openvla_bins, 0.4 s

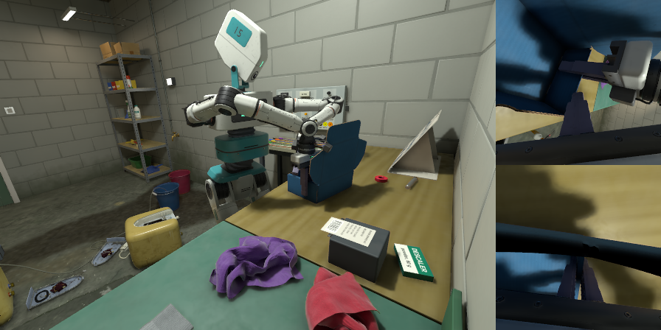R 235 108 895, 7 95 31, -82 23 -52, 9. L 200 28 929, -32 80 -50, -11 -56 -82, 0. Base. Camera 437, -6 -94 -32

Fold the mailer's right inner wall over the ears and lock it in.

129 140 132 127 127 128 8 129 143 133 128 128 128 0 128 128 128
